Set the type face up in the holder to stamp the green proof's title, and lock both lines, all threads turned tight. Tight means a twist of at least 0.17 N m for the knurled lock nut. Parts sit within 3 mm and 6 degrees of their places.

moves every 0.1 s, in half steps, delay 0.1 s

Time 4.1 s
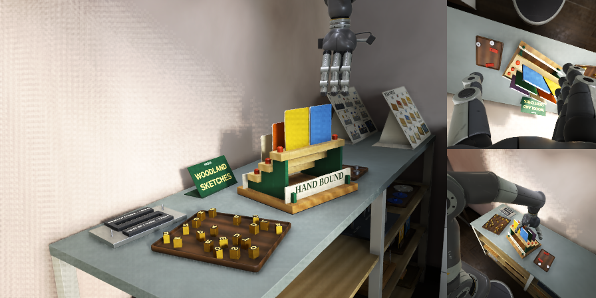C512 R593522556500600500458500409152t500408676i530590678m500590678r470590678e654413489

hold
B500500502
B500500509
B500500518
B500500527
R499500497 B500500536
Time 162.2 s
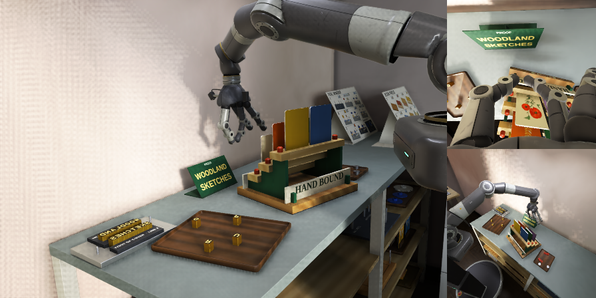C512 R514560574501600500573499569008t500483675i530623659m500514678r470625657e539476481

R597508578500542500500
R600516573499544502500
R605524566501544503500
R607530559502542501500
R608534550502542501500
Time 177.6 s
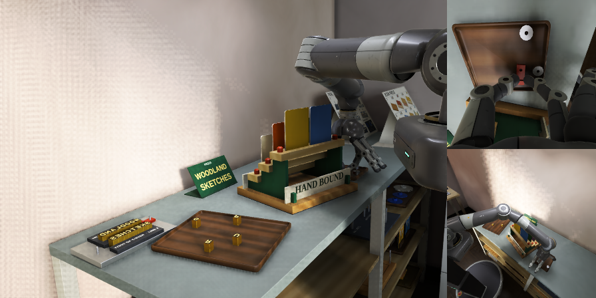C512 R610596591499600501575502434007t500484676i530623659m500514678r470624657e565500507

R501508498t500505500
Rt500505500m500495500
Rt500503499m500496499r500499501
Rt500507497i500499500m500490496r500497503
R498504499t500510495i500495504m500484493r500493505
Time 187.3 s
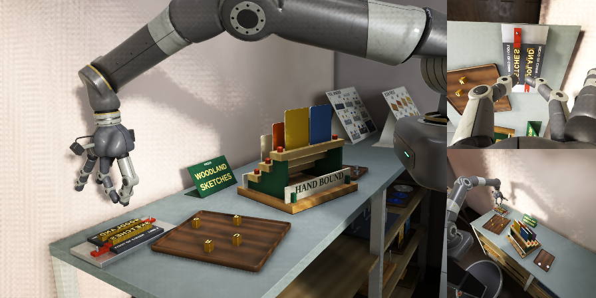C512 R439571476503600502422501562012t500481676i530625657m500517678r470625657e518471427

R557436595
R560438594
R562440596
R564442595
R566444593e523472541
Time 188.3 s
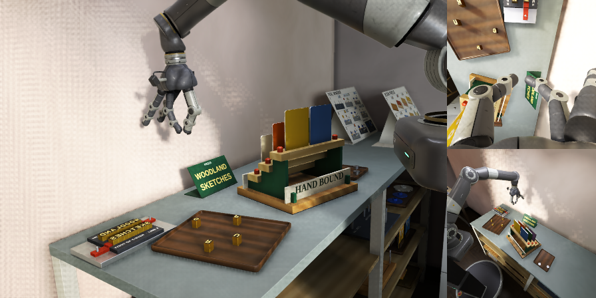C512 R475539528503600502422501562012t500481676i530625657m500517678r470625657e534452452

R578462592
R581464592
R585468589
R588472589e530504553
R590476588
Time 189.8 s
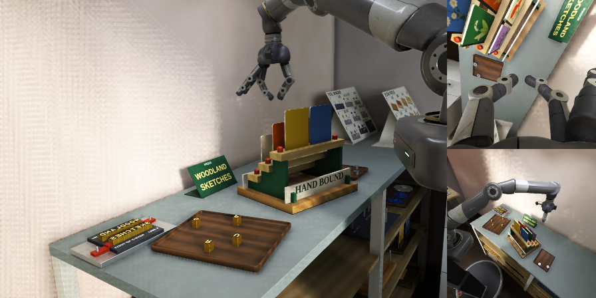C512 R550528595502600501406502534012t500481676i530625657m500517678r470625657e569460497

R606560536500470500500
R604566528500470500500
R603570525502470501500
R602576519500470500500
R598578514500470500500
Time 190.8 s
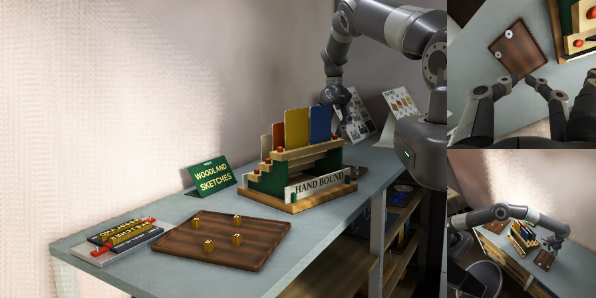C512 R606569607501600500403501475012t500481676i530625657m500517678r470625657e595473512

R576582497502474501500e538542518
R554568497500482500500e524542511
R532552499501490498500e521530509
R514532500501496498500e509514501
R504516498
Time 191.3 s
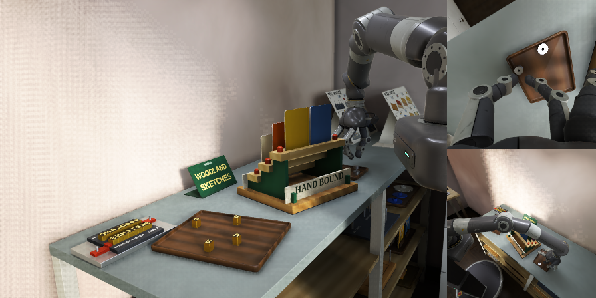C512 R623589607500600500410500456012t500481676i530625657m500517678r470625657e606484516

R498508499
hold
hold
hold
hold
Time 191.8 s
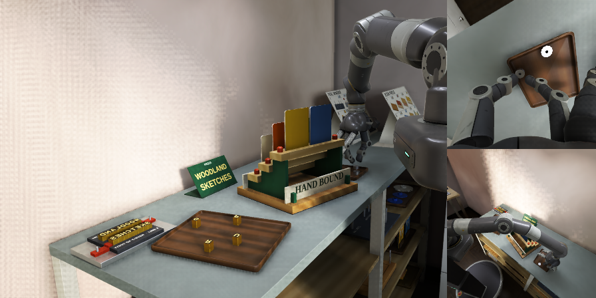C512 R624592606501600500411501455012t500481676i530625657m500517678r470625657e606486516

R500500500
R500502500
R500506500
R500512500
R500518500
R500516500t500506500m500495500
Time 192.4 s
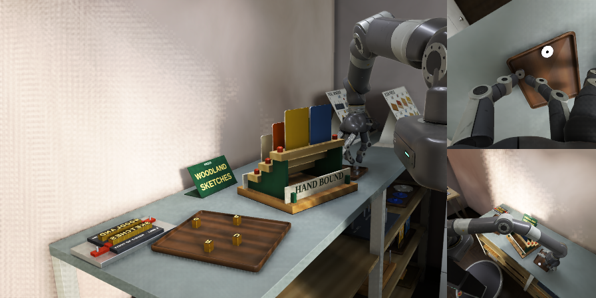C512 R624593607501600500411501455012t500481676i530625657m500517678r470625657e606487517

R500510500
Rm500495500
R501502498t500506500m500494500
Rt500506500m500494500
Rt500502499m500497499
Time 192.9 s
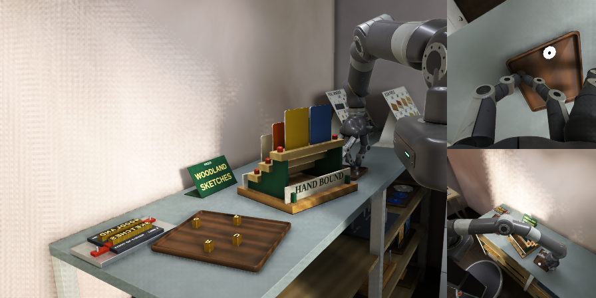C512 R624596607501600501410501455001t500487676i530625657m500512679r470625657e606488517

Rt500505497i500498502m500491496r500498502
Rt500509496i500494505m500486494r500494505
Rt500511496i500493506m500483493r500493506
R500496500i500492506r500492506
R500482500t500511495i500492506r500492506
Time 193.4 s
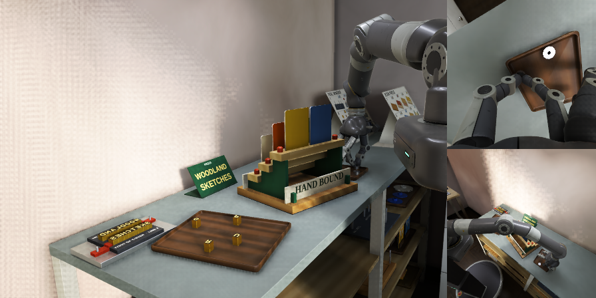C512 R624596607501600501410501455000t500488676i530619662m500511679r470619661e606488517

R500456500i500492506r500492506
R501428498i500492505r500492505
R501412498i500492505r500492505
R500410500i500492505r500492505
R498412499i500492505r500492505
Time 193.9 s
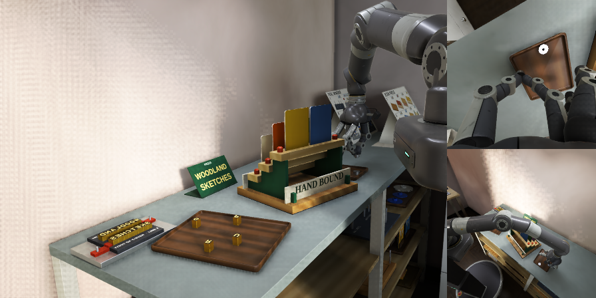C512 R624579606501600501410501455000t500489676i530607670m500511679r470607670e606476514

R498412499i500493504r500492505
R500412500r500492504
R500412500
R500412500i500498501
R500410500
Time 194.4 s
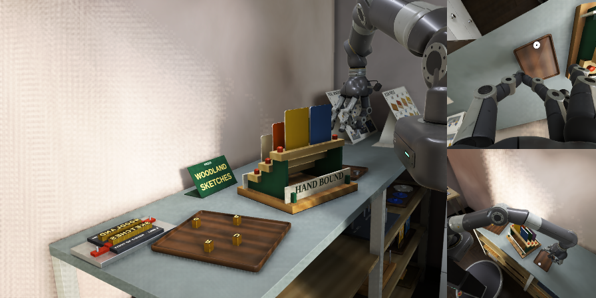C512 R624557607501600501410501455000t500489676i530599675m500511679r470597676e606468511

R498414499
R498418499
R492430495500496500500
R476446489500492500500e483478489
R449466479498486499500
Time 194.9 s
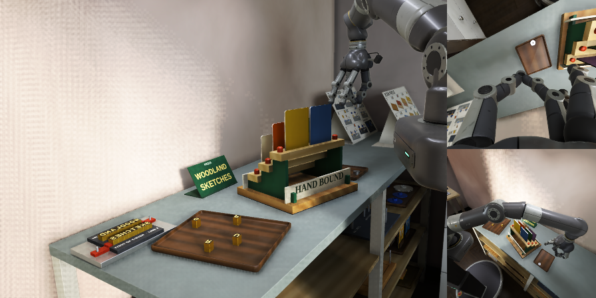C512 R623533606501600501411501453000t500489676i530598675m500511679r470596676e605460507

R417484467498478499500
R395494455500474500500
R386496447500470500500
R385498446500468500500
R385500446497468501500
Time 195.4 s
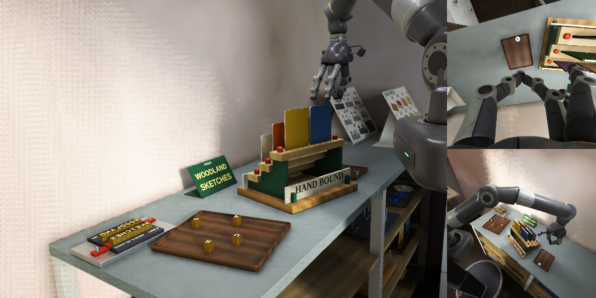C512 R600529596501600501423501436000t500489676i530598675m500511679r470596676e594447498

R386500444497468501500
R387498442500468500500
R385498439500468500500e456472454
R386498440500470500500
R386500440498470499500
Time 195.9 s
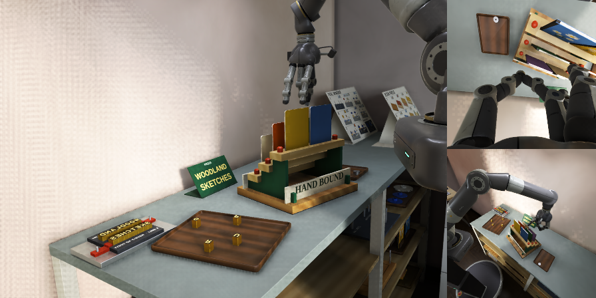C512 R565529579501600502449502414000t500489676i530598675m500511679r470596676e579436482

R390500437497468501500
R393500434499468502500
R391498433499468502500
R392500431500468500500
R392500431500468500500
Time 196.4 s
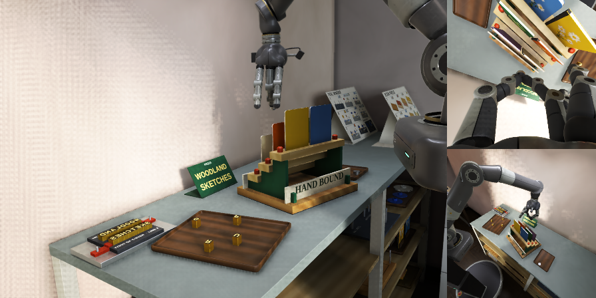C512 R538529563500600501474501403000t500489676i530598675m500511679r470596676e573432474

R393500430499468502500
R396498429499470502500
R397498427500470500500
R395500426500468500500
R396502425500468500500e459510475
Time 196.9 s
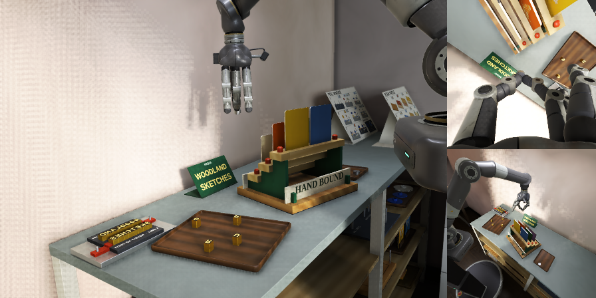C512 R508529543500600501504501400000t500489676i530598675m500511679r470596676e565432467

R397500423499468502500e460512476
R399498421499468502500e471514490
R401500421500468500500e470518495
R404500420500470500500e467522495
R404500417499468502500e468526501
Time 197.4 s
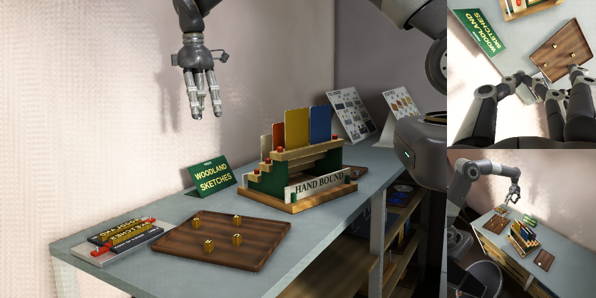C512 R480529522500600501535501406000t500489676i530598675m500511679r470596676e555436462

R405504416499468502500e468534508
R408514418500470500500e464544515
R417532429502474501500e461548512
R435554443501478503500
R459570461499486502500
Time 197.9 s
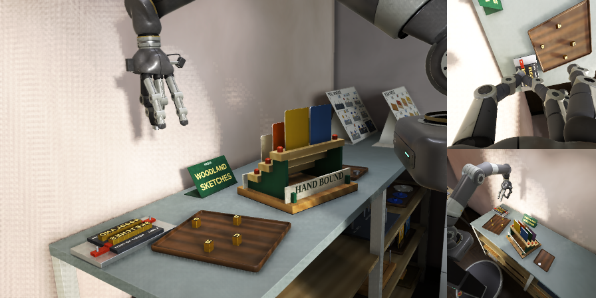C512 R454533500500600501560501420000t500489676i530598675m500511679r470596676e545446464

R482576481499494502500
R496578495499498502500
R502576501
R501576503
R500576500
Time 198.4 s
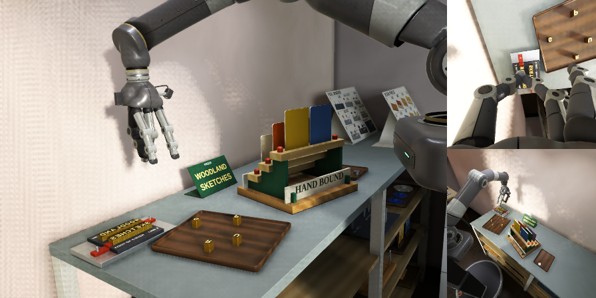C512 R448554494500600500566501425000t500489676i530598675m500511679r470596676e538455465

R500576500
R502574501
R502574501
R500572500
R500564500
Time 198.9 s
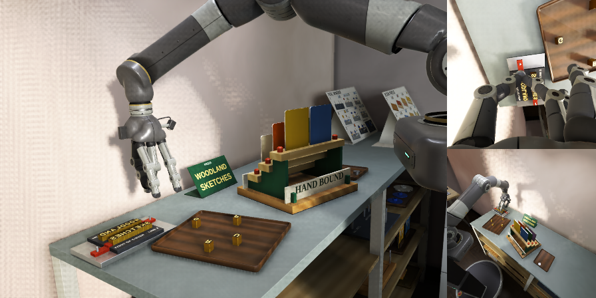C512 R448575494499600500566501425000t500489676i530598675m500511679r470596676e535465468

R500552500
R500536500
R500518500
R500508500
hold
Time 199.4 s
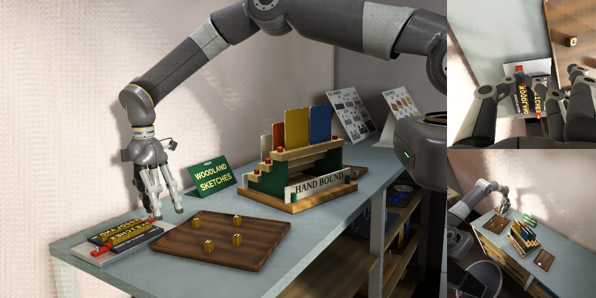C512 R448588494499600500566501425000t500489676i530598675m500511679r470596676e532472470

hold
hold
hold
R503502502
R507504504
R505506503
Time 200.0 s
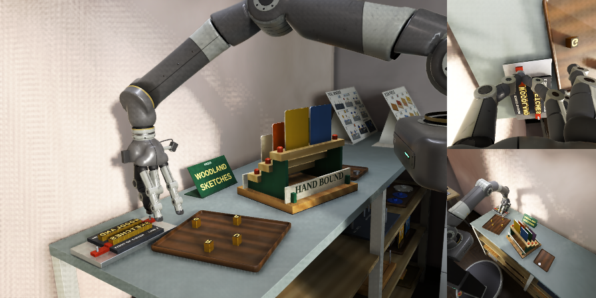C512 R448588494499600500566501425000t500489676i530598675m500511679r470596676e532472470

R503506499
R501508498
R498508499
R500510500
R500514500
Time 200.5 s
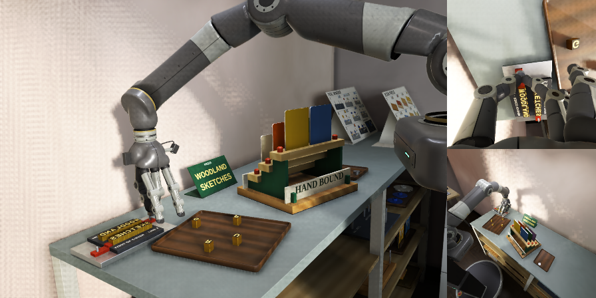C512 R449590495499600500566501425000t500489676i530598675m500511679r470596676e532472470

hold
hold
R500508500
R498500499
R497494498
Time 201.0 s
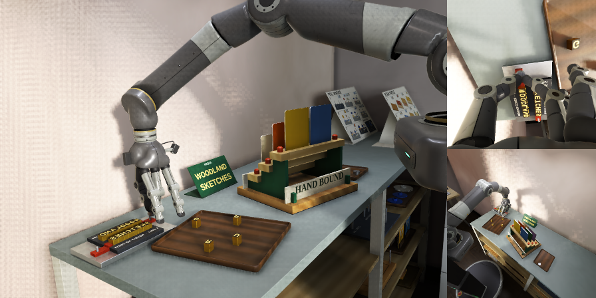C512 R449590495499600500566501425000t500489676i530598675m500511679r470596676e532472470

R494490498
R494492498
R496496499
R497500501
hold
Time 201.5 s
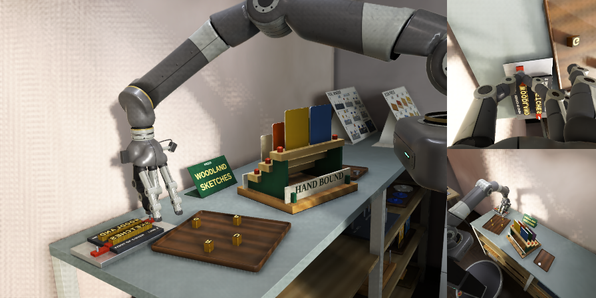C512 R447588494499600500566501425000t500489676i530598675m500511679r470596676e532472470

hold
hold
R499500502
hold
R500504500
R500506500
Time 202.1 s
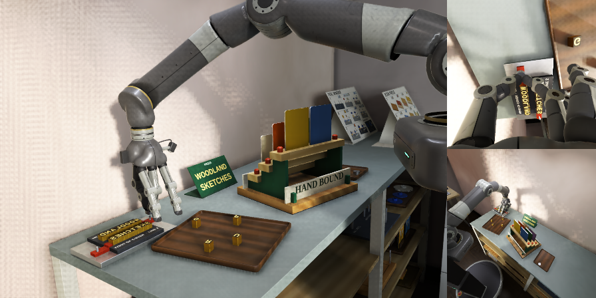C512 R447589495499600500566501425000t500489676i530598675m500511679r470596676e532473470

R500508500
R500508500
R500510500
R500510500
R500506500
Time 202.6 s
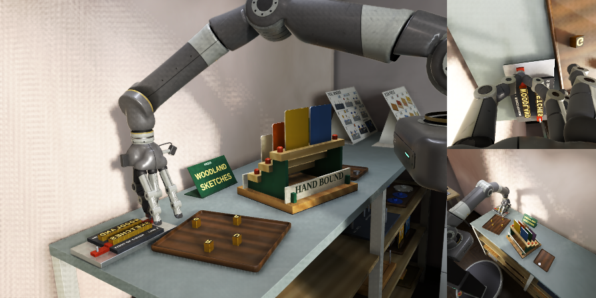C512 R447591495499600500566501425000t500489676i530598675m500511679r470596676e531474470

R500502500
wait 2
R499502502500528500500
R499502502500558500500
R499502502501580498500
R499502502501596498500
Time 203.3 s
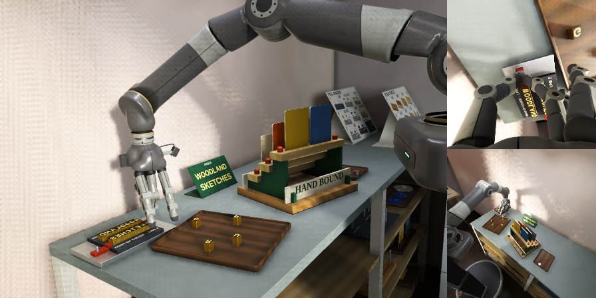C512 R447591495499600500548500412000t500489676i530598675m500511679r470596676e530475469

R499502502500604500500
R499502502502604501500
R499504502500606500500
R499504502500608500500
R501504503500608500500
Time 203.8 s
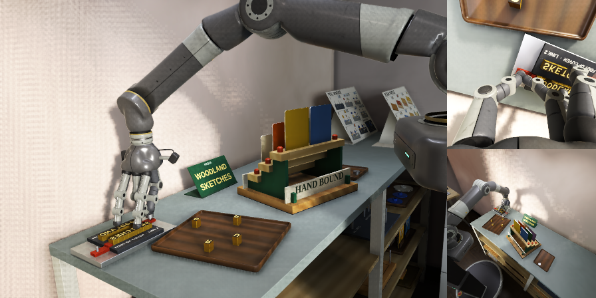C512 R447591495500600500455500411000t500489676i530598675m500511679r470596676e527475463

R502504501500608500500
R502504501500608500500
R502504501500608500500
R502504501500608500500
R503504499500608500500
